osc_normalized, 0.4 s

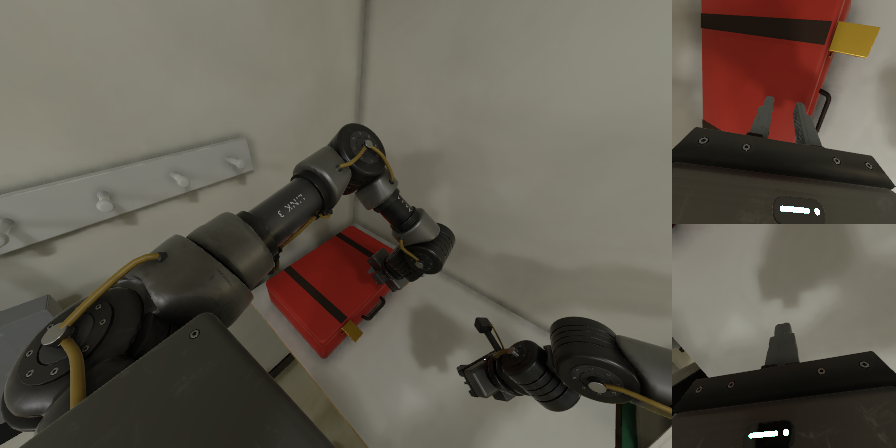R 473 -58 916, 21 29 -93, 87 -49 4, 0. L 557 239 963, 26 46 -85, -9 -86 -49, 29. Base. Head 38 38. Camera 118 52 1527, 62 49 -62, 62 -79 0

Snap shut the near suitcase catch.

[-0.180, 0.425, 0.082, 0.271, -0.096, 0.004, 1.00, -0.029, 0.090, 0.000, -0.158, 0.037, 0.009, 0.77, 0.000, 0.000, 0.000, 0.000, 0.000]
